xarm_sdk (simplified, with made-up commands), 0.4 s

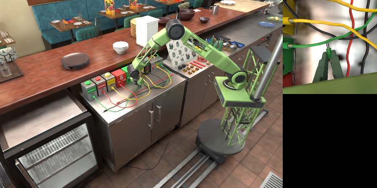R 889 3 871, -19 -34 -92, -87 49 0, 12. Base. Camera 760 1443 1913, 6 -79 -61, -100 -7 -1
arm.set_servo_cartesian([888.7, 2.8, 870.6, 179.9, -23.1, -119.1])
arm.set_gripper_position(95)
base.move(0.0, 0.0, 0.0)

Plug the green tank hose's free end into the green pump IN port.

arm.set_servo_cartesian([889.4, 1.8, 919.0, 179.4, -22.8, -116.6])
arm.set_gripper_position(0)
base.move(-0.1, -0.1, 0.0)
